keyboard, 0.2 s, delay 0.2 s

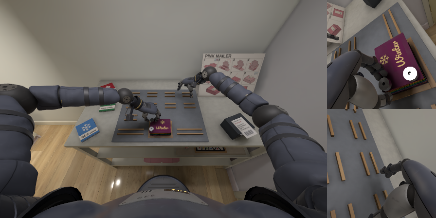R 149 526 556, -2 100 1, -71 -2 71, 95, tips 16 -9 124, 24 102 126, 7 102 126, -10 40 66, -21 39 59. L -69 544 344, -1 100 0, -99 -1 -15, 31, tips 14 -23 124, 23 -70 126, 7 -69 125, -10 -40 66, -22 -39 59. Base. Head 0 52. Camera 616, 0 79 61, 100 0 0

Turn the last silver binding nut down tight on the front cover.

R> x1 L> d1 q14 x1 thumb 0 -1 0
